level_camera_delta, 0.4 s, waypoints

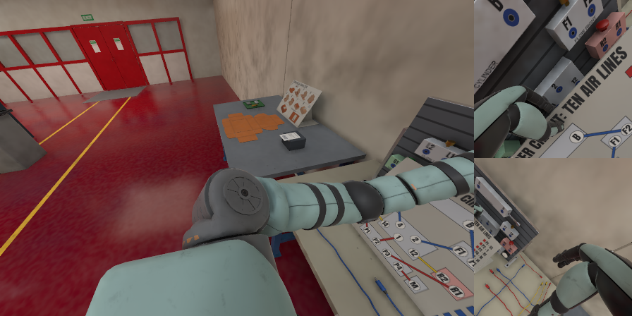R 425 -6 -187, 0 100 0, 98 0 21, 81, tips 13 -10 103, 18 89 104, 3 90 105. L 567 377 209, -18 98 -3, -97 -18 -15, 1, tips 13 -38 103, 18 -51 105, 4 -52 105. Base. Head 78 37. Camera 632, -5 61 79, 100 8 0

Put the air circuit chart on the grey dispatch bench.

R500500500 L498498500500500500499t502486492i499512495m500506498 B500500500 E499500
